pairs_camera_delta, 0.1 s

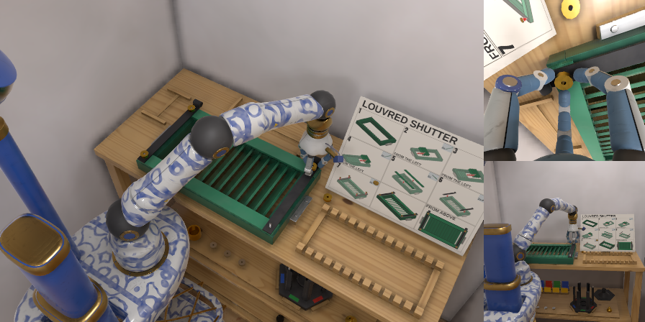R 209 12 1450, 3 62 78, -99 11 -5, 30, tips 0 -23 146, 19 11 146, -20 12 147. Base. Camera 1220, -3 -62 -78

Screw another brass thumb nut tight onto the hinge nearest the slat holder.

position x=+0 y=+0 z=+0 rotation rx=+0.1 ry=+0.1 rz=+0.2 grip=-1 thumb thumb_x=+0 thumb_y=+1 thumb_z=+0 index index_x=-1 index_y=+0 index_z=+0 middle middle_x=+2 middle_y=-1 middle_z=+0
